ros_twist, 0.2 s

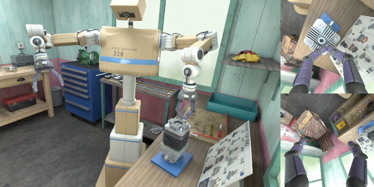R 405 -372 1212, 30 33 -89, -35 91 22, 120, tips 0 -68 146, 0 68 147. L 435 354 1128, 0 0 -100, -14 99 0, 0, tips 0 8 147, 0 -8 147. Base. Camera 1174 189 1519, -93 -8 -36, -11 99 6

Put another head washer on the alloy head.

right_twist: {linear: {x: 0.001, y: -0.002, z: -0.001}, angular: {x: 0.00, y: 0.00, z: 0.00}}
right_gripper: {position: 0.120}
right_thumb: {thumb_x: 0.000, thumb_y: 0.000, thumb_z: 0.000}
right_index: {index_x: 0.000, index_y: 0.000, index_z: 0.000}
left_twist: {linear: {x: 0.160, y: -0.045, z: -0.010}, angular: {x: 0.01, y: 0.01, z: 0.15}}
left_gripper: {position: 0.000}
left_thumb: {thumb_x: 0.000, thumb_y: 0.000, thumb_z: 0.000}
left_index: {index_x: 0.000, index_y: 0.000, index_z: 0.000}
cmd_vel: {linear: {x: 0.000, y: 0.000}, angular: {z: 0.00}}
